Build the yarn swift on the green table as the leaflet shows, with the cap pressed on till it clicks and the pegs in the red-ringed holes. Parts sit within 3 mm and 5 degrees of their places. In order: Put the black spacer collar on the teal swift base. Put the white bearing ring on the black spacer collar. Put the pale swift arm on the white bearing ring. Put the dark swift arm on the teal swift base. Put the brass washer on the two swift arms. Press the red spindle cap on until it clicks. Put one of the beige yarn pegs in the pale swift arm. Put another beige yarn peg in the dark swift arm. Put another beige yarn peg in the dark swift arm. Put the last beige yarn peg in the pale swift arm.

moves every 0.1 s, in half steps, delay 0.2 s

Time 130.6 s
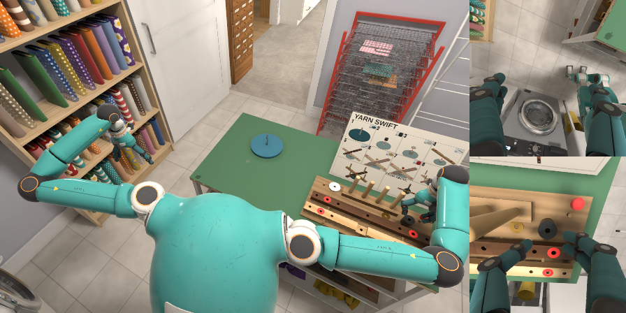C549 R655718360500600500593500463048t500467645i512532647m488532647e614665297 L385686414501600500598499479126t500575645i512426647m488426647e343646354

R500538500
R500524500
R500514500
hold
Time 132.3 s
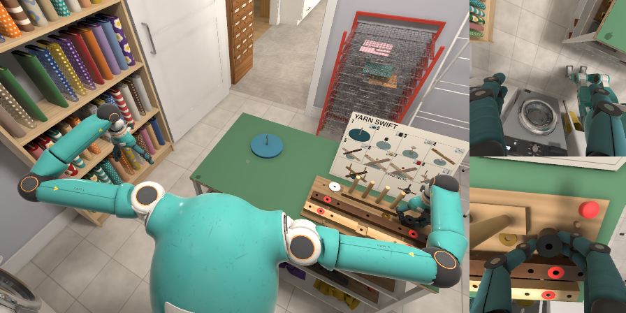C549 R655729361500600502593501463029t500477644i512522646m488524646e614667297 L385686414501600500598499479126t500575645i512426647m488426647e343646354

R489442504m500478492
R478432508
R455432514
R429438522
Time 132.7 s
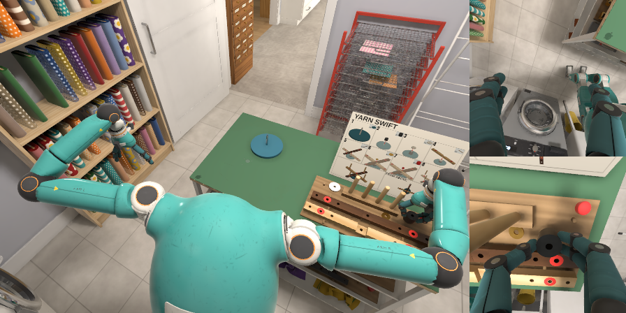C549 R653718362500600502593501463029t500477644i512522646m488523646e614666297 L385686414501600500598499479126t500575645i512426647m488426647e343646354

R415450523
R406460524
R402468523e500490502
R402470523
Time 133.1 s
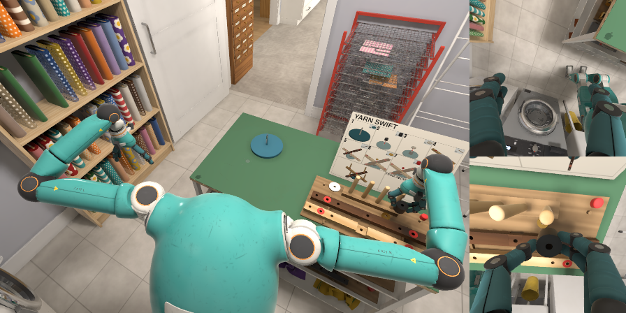C549 R636707366501600502593500463029t500477644i512522646m488523646e614665296 L385686414501600500598499479126t500575645i512426647m488426647e343646354

R402472523
R400472525
R402474525
R404476525
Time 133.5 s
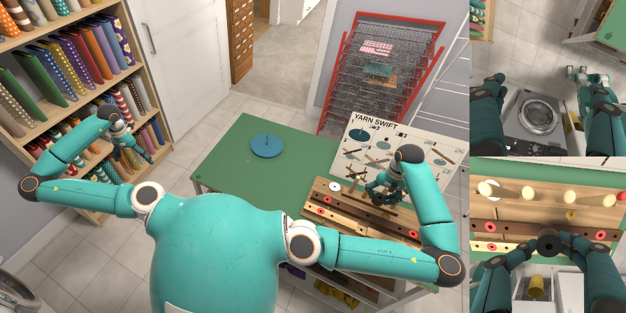C549 R617701371501600502593500463029t500477644i512522646m488523646e614663297 L385686414501600500598499479126t500575645i512426647m488426647e343646354

R410480524
R423486523
R438492519
R450494515502500500500
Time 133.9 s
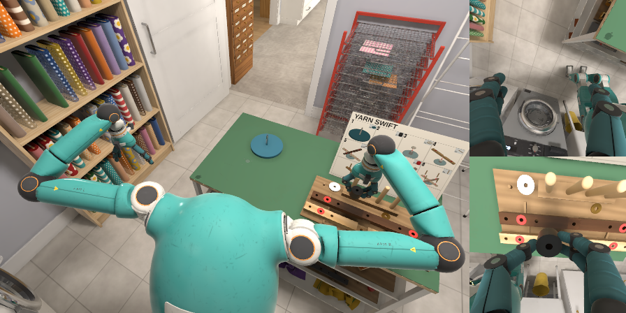C549 R596696376501600501593500463029t500477644i512522646m488523646e615658306 L385686414501600500598499479126t500575645i512426647m488426647e343646354

R472496509
hold
hold
R502500500500500502500
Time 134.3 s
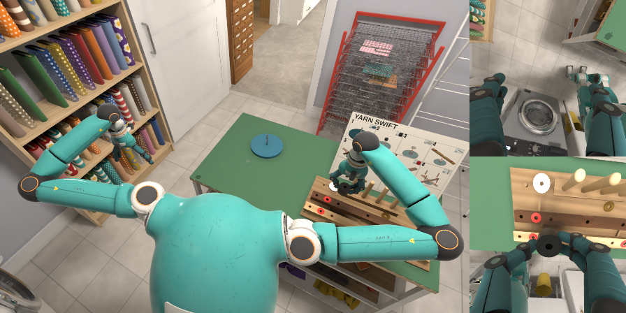C549 R589696378501600502593500463029t500477644i512522646m488523646e615655309 L385686414501600500598499479126t500575645i512426647m488426647e343646354

hold
hold
hold
hold
R500502502
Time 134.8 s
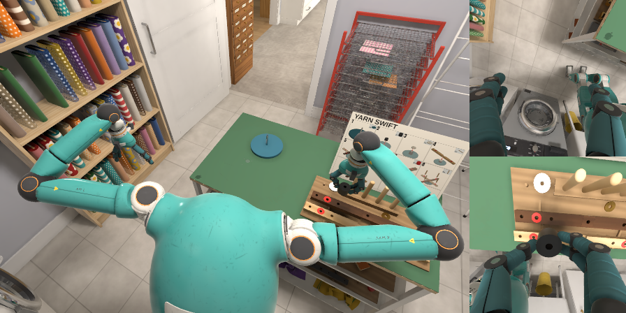C549 R589696378500600502593501463029t500477644i512522646m488523646e615655309 L385686414501600500598499479126t500575645i512426647m488426647e343646354

R497504504
R497504504500502500500
R497504504
R497504506e503506509
R495506507e504512513
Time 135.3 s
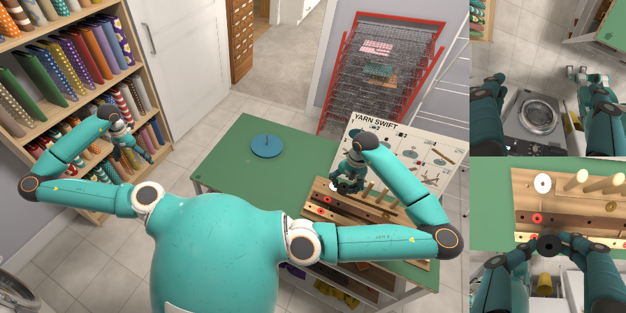C549 R588696379500600502593501462029t500477644i512522646m488523646e615655310 L385686414501600500598499479126t500575645i512426647m488426647e343646354

R494506509e502506513
R494508509500502500500e501506514
R492506511e501504516
R492506511e501504514
